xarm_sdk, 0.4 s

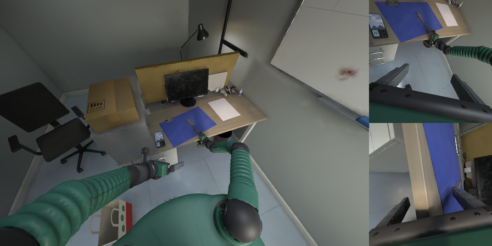R 681 -354 714, 87 16 -47, 46 8 88, 110. L 366 -53 1051, 29 -61 -73, -58 -72 38, 110. Base. Head -20 50. Camera 106 -29 1678, 60 -22 -77, -34 -94 0
right.set_servo_cartesian([681.4, -353.8, 714.2, 118.1, -0.2, 100.6])
right.set_gripper_position(850)
left.set_servo_cartesian([366.5, -52.6, 1051.1, 152.8, -34.5, -22.3])
left.set_gripper_position(850)
base.move(0.0, 0.0, 0.0)
head.move(-20.0, 50.0)

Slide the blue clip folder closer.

right.set_servo_cartesian([681.3, -354.3, 704.1, 118.1, -0.2, 100.5])
left.set_servo_cartesian([366.3, -52.7, 1051.0, 152.7, -34.5, -22.3])
base.move(0.0, -0.1, 0.0)
head.move(-19.9, 50.0)
